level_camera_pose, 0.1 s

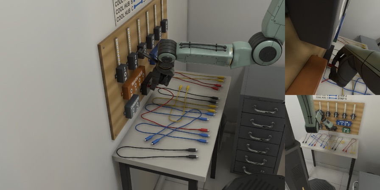R 8 674 1127, -39 92 -1, 40 18 90, 0, tips 20 46 127, 25 71 131, 8 54 76, -14 52 68. Base. Camera 780, -3 53 85, 100 6 0
R502668532461592499540518590000t500500500i500500500m500500500r500500500 B500500500

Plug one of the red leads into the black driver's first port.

R501669532462592499540518590000t500499500i500501500r500499500
